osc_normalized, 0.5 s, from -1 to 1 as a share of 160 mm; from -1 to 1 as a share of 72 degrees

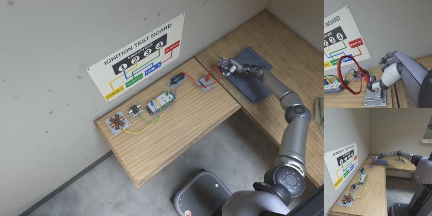R 574 -430 127, 37 88 -31, 93 -36 9, 26, tips 14 13 90, 13 66 91, 5 37 61, -8 34 54. Base. Camera 336 176 1015, 28 -24 -93, -65 -76 1

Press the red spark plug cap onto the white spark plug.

[-0.035, -0.071, 0.100, 0.000, 0.000, 0.000, 0.35, 0.000, 0.000, 0.000, 0.000, 0.000, 0.000, 0.000, -0.001, 0.009, 0.000, 0.000, 0.000, 0.000, 0.000, 0.000]
